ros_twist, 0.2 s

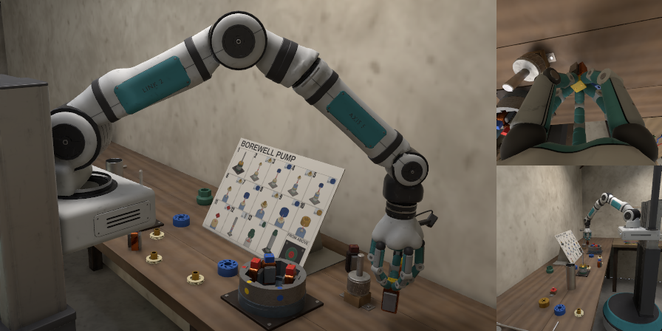R 512 -451 108, 0 0 -100, -94 -34 0, 16, tips 0 -17 146, 17 -5 146, 8 13 145, -9 13 145, -16 -5 146. Base. Camera -412 -896 638, 70 66 -28, 69 -72 2

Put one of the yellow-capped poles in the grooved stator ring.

twist: {linear: {x: -0.012, y: 0.023, z: 0.055}, angular: {x: -0.10, y: -0.07, z: 0.17}}
gripper: {position: 0.001}
thumb: {thumb_x: 0.000, thumb_y: 0.000, thumb_z: 0.000}
index: {index_x: 0.000, index_y: 0.000, index_z: 0.000}
middle: {middle_x: 0.000, middle_y: 0.000, middle_z: 0.000}
ring: {ring_x: 0.000, ring_y: 0.000, ring_z: 0.000}
little: {little_x: 0.000, little_y: 0.000, little_z: 0.000}
cmd_vel: {linear: {x: 0.000, y: 0.000}, angular: {z: 0.00}}
